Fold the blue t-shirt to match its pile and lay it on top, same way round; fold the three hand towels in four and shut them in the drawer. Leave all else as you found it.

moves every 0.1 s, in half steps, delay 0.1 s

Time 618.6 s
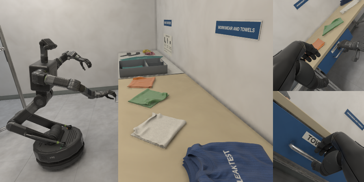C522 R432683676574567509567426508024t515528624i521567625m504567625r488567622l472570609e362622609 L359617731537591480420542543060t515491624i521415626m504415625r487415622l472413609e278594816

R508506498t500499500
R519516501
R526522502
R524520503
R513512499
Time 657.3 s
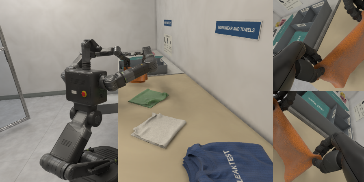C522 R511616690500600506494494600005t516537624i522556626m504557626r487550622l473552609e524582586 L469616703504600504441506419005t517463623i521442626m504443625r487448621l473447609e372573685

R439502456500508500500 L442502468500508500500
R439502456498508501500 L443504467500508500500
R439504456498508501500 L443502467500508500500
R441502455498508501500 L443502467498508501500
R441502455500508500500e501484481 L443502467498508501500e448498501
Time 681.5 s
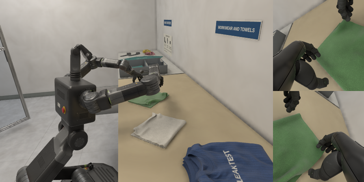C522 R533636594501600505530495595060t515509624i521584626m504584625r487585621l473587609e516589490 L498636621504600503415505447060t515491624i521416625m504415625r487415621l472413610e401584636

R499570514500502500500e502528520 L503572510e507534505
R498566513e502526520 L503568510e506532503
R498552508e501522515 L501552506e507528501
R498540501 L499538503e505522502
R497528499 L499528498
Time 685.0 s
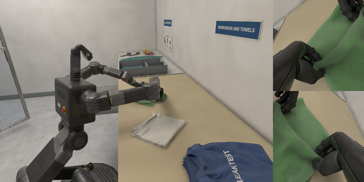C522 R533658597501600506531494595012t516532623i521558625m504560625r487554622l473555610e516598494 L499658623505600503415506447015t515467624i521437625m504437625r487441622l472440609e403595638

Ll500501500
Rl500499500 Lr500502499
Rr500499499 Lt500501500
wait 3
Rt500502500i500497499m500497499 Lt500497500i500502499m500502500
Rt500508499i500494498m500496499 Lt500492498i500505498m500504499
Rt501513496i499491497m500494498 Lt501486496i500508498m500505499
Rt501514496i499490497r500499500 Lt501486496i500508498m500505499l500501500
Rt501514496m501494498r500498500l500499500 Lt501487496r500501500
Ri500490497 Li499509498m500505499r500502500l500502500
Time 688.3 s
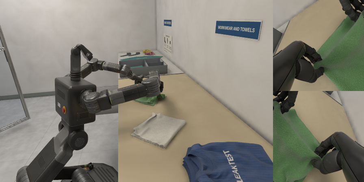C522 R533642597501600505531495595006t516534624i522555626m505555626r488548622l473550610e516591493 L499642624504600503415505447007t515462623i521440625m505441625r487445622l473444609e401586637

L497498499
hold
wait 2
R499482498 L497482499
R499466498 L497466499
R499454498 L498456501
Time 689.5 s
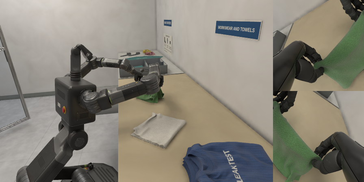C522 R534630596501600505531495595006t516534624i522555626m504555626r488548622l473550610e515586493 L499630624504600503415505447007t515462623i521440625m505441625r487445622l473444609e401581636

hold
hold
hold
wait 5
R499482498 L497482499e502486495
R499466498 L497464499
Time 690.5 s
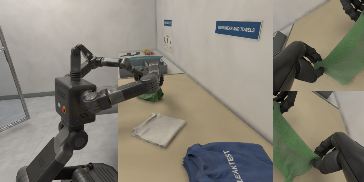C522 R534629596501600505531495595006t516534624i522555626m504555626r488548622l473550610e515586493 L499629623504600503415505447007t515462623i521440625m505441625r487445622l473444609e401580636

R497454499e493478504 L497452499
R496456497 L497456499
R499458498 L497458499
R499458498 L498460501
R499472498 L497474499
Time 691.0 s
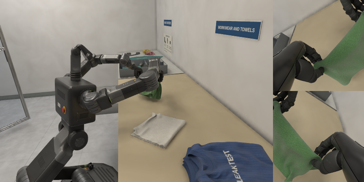C522 R534619596501600505531495595006t516534624i522555626m504555626r488548622l473550610e513581494 L499619624504600503415505447007t515462623i521440625m505441625r487445622l473444609e400576634

hold
L497496499
hold
hold
hold
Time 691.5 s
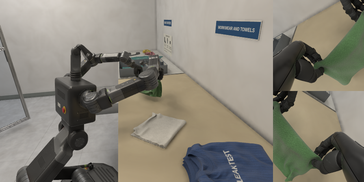C522 R534617596501600505531495595006t516534624i522555626m504555626r488548622l473550610e513581494 L499617624504600503415505447007t515462623i521440625m505441625r487445622l473444609e400575634

hold
hold
hold
hold
hold
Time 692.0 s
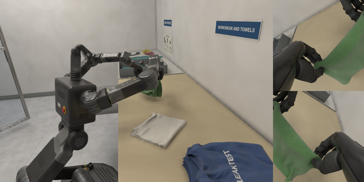C522 R534617596501600505531495595006t516534624i522555626m504555626r488548622l473550610e513581494 L499617624504600503415505447007t515462623i521440625m505441625r487445622l473444609e400575634

hold
hold
hold
hold
hold
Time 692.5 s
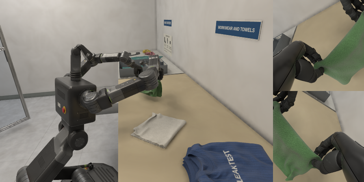C522 R534617596501600505531495595006t516534624i522555626m504555626r488548622l473550610e513581494 L499617624504600503415505447007t515462623i521440625m505441625r487445622l473444609e400575634

hold
hold
hold
hold
hold
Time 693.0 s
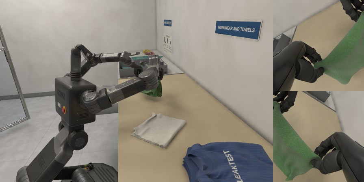C522 R534617596501600505531495595006t516534624i522555626m504555626r488548622l473550610e513581494 L499617624504600503415505447007t515462623i521440625m505441625r487445622l473444609e400575634

hold
hold
hold
hold
hold
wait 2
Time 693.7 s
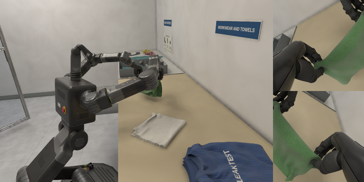C522 R534617596501600505531495595006t516534624i522555626m504555626r488548622l473550610e513581494 L499617624504600503415505447007t515462623i521440625m505441625r487445622l473444609e400575634

hold
hold
R482498487500502500500 L484498491500502500500
R464498476500504500500 L468498483500504500500
R456496469499506498500 L460496476500506500500
R454496470499506498500e499486469 L460496476500506500500
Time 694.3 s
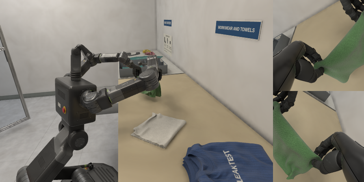C522 R529617593502600505533495594006t516534624i522555626m504555626r488548622l473550610e514580489 L495617621505600503414505449007t515462623i521440625m505441625r487445622l473444609e397575636

R456496469500506500500e497484470 L461498478500506500500
R457498471e498488471 L462498480500506500500
R457500471498504501500e498490476 L461500478500506500500e473496508
R457498471500506500500 L462496477500506500500
R456496469500506500500 L460496476
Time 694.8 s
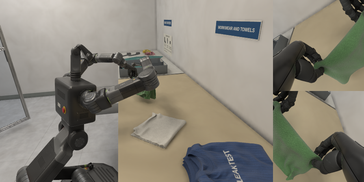C522 R518617586502600505538494592006t516534624i522555626m504555626r488548622l473550610e513576482 L486617615505600503411506454007t515462623i521440625m505441625r487445622l473444609e389574638

R456498469500506500500 L460498476498504501500
R457496471498506501500 L463498479500506500500
R457498471498506501500 L463498479500506500500
R455498472500506500500 L462498477501506502500
R455496472500504500500e494486481 L461498476501506502500
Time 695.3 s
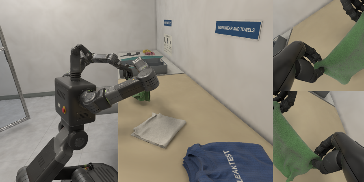C522 R507617578502600505543494590006t516534624i522555626m504555626r488548622l473550610e512574476 L476617609505600503409506458007t516462623i521440625m505441625r487445622l473444609e383574640

R456496469500504500500 L461498478500506500500
R456498469498506501500 L461498478498506501500
R457500471498506501500 L462498477498506501500e477498504
R457498471500506500500 L462498477500506500500e478494501
R456498469500506500500 L462498477500506500500e476494502
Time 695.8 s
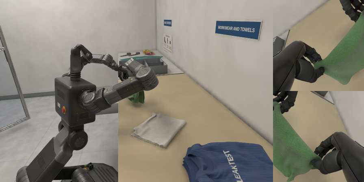C522 R496617571502600505547494588006t516534624i522555626m504555626r488548622l473550610e511571472 L467617604505600502407506463007t516462623i521440625m505441625r487445622l473444609e377574641

R456496469499506498500 L461496478500506500500
R457498471 L462498477500506500500
R461498474498504501500 L464498481
R474498482 L477498487501502502500
R489498492500502500500
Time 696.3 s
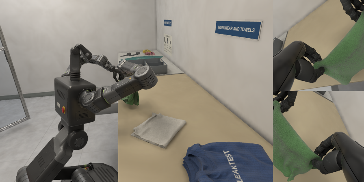C522 R487617565503600505551495586006t516534624i522555626m504555626r488548622l473549610e509569470 L459617599505600502406506466007t516462623i521440625m505441625r487445622l473444609e372573641

hold
hold
hold
hold
hold
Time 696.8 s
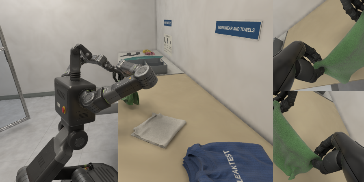C522 R487617565503600505551494586006t516534624i522555626m504555626r488548622l473549610e509569470 L459617599505600502406505467007t516462623i521440625m505441625r487445622l473444609e372573641

B499504498
B498509496
B496516492
B495523490
B493530487
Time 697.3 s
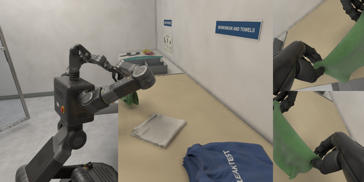C522 R483617566503600505552494585006t515534624i522555626m504555626r488548622l473549610e504569472 L456617601505600502405505468007t516462623i521440625m505441625r487445622l473444609e370573645

B492536484
B490541481
B489547478
B488552476
B488557474
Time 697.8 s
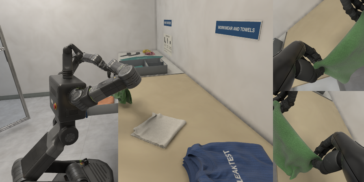C522 R469617573503600505558494581006t515534624i522555626m504555626r488548622l473549610e483569478 L444617610505600502403505475006t516462623i521440625m505441625r487445622l473444609e362573660

B487561472
B486565470
B485568469
B485571468
B484573466
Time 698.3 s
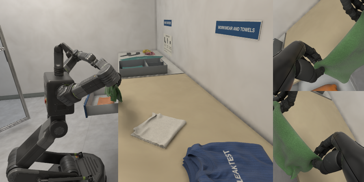C522 R449617586504600504566494575006t515534624i522555626m504555626r488548622l473549610e453569490 L428617625505600501401505485006t517462623i521440625m505441625r487445622l473444609e351573684

B484575465
B484575465
B484577465
B484576465
B484576466
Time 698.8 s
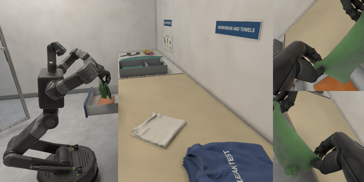C522 R427617604504600504575494566006t515534624i522555626m504555626r488548622l473549610e419569507 L411617645505600501400505498006t517462623i521440625m505441625r487445622l473444609e343573713

B484575466
B485572467
B485569468
B486566469
B486563471
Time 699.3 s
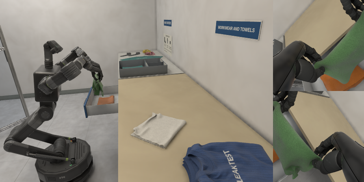C522 R409617623505600503582494556006t514534624i522555626m504555626r488549622l473549610e390569528 L398617666505600500401505509006t517462623i521440625m505441625r487445622l473444609e338573741

B487559473
Rr500498499 B488554475
B489549477
B490544480
B491538483
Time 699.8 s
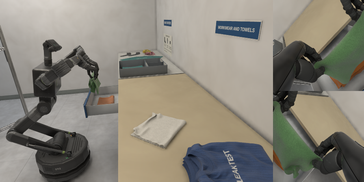C522 R397617639505600503587495549006t514534624i522555626m504555626r487548622l473549610e370569545 L390617682505600499402505518006t518462623i521440625m505442625r487445622l473444609e337573762

B493532485
B494526488
B496519491
B497512494
B498506497
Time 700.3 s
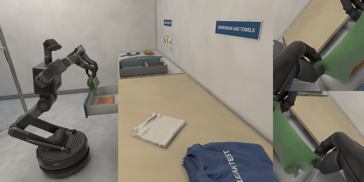C522 R392617646505600502589495546006t514534624i522555626m504555626r487548622l473549610e361569553 L387617690505600499403505522006t518462623i521440625m505442625r487445622l473444609e337573771

hold
hold
hold
hold
hold
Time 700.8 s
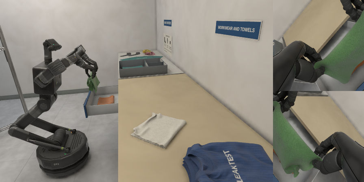C522 R392617646505600503589494545006t514534624i522555626m504555626r487548622l473549610e361569554 L387617689505600499403505522006t518462623i521440625m505442625r487445622l473444609e336573771

hold
hold
hold
hold
hold
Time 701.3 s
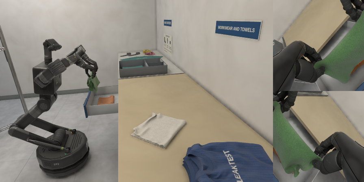C522 R392617646505600503589494546006t514534624i522555626m504555626r487548622l473549610e361569554 L387617689505600499403505522006t518462623i521440625m505442625r487445622l473444609e336573771

hold
hold
hold
R498500501 L498500501
R501512502499500507500 L501512502499500507500
R502526504497500515500 L502526504499500514500
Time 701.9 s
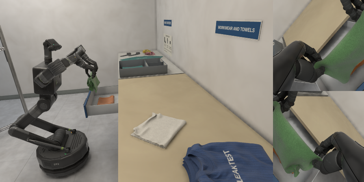C522 R392617646505600503589495546006t514534624i522555626m504555626r487548622l473549610e361569554 L387617690505600499403505522006t518462623i521440625m505442625r487445622l473444609e337574772

R505534504496500518500 L505534504499500519500
R505536504496500518500 L505536504499500519500
R505534504496500518500 L503534505499500519500
R502534504496500518500 L503534505499502519500
R502534504498500517500 L503534505499502519500
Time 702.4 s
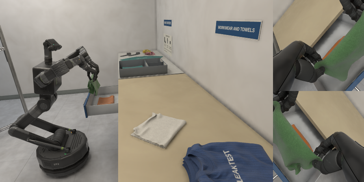C522 R393626647489599499588511546006t514533624i522554626m504555626r487548622l473549610e366573557 L387626691489599498403489522006t518462623i521440625m505442625r487445622l473444609e340578771

R505536504499500519500 L503536505499500519500
R505536504497500520500e518516515 L504536507498500517500
R505534504496500518500e516512516 L506534506498500517500
R505534504496500518500e516514516 L504534507499500519500e512514493
R504536503496500518500 L503536505499500519500e512512493
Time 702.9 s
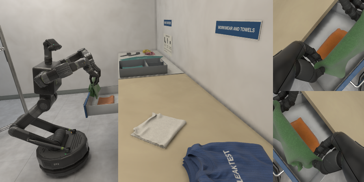C522 R394636648473596497585526545006t514533624i522554626m504554625r487548622l473549610e370577561 L388636692473596496406474523006t518462623i521440625m505442624r487445622l473444609e343583770

R503536501498500513500 L502536504498500513500
R500538500499500507500 L500538500499500507500
R497538499500500504500 L498538501500500504500
R499540498500500504500 L498538501500500504500r500501500
R499540498498500505500 L498540501498500505500
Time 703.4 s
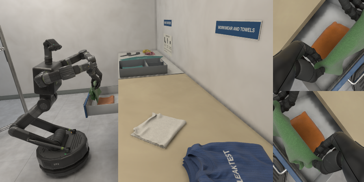C522 R394645649464593496582534545006t514533625i522554626m504554625r487548622l473549610e373583563 L389646692464593496409466524006t517463623i521440625m505442624r487446622l473444609e345588770

R499540498 L500540500
R500538500499500503500 L500540500500500504500
R499536498499500503500e506516503 L500536500500500504500
R499524498499500503500e504506503 L498522501
L498506501
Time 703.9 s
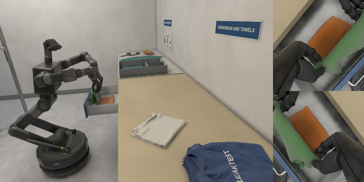C522 R394656649460591495581538545006t514533625i522554626m504554625r487548622l473549610e375587564 L389656692459591495411462524006t517463623i521440625m505442624r487446622l473444609e347593769

hold
hold
hold
hold
hold
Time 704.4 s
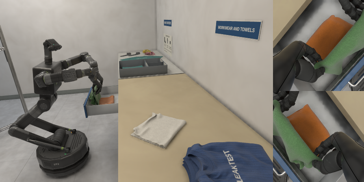C522 R394656649460591495581538545006t514533625i522554626m504554625r487548622l473549610e375587564 L389656692460591495411462524006t517463623i521440625m505442624r487446622l473444609e347593769

hold
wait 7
R506502499 L505502502
R513508499 L514508501
R519512501 L520512503
R522512502 L520510503
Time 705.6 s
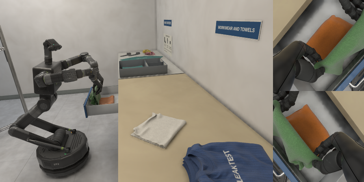C522 R396657649460591495581538545006t514533625i522554626m504554625r487548622l473549610e375588565 L391658692460591495411462524006t517463623i521440625m505442624r487446622l473444609e348594768

R524508503 L523508504
R529506502 L530504504
R533504502 L534504504e513500486
R533504502 L534502504
R529506502 L530504504501500497500
